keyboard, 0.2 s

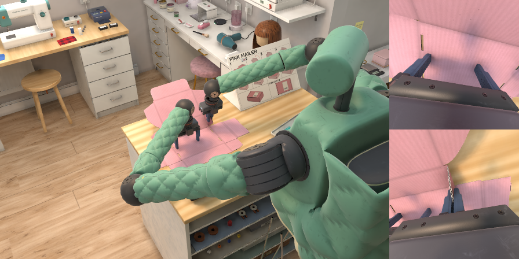R 24 1194 1558, -9 98 16, 88 1 48, 2. L -89 1236 1429, 0 100 0, 88 0 47, 105. Base. Camera 1251, -3 63 78, 100 4 0

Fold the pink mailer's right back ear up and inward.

R> d3 f2 s7 i7 j4 x2
